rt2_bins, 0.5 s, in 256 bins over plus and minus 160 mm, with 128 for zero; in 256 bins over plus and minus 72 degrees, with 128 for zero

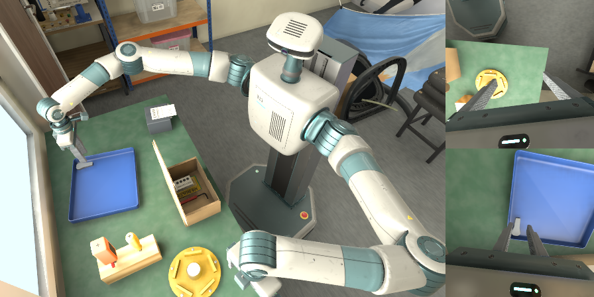R 743 -448 884, -1 1 -100, 41 91 1, 39. L 565 370 1000, 0 0 -100, 0 100 0, 128. Base. Camera 728 472 1815, -38 -49 -78, -78 63 -1

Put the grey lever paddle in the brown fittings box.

0 129 128 128 128 128 128 177 128 128 128 128 128 128 0 128 128 128
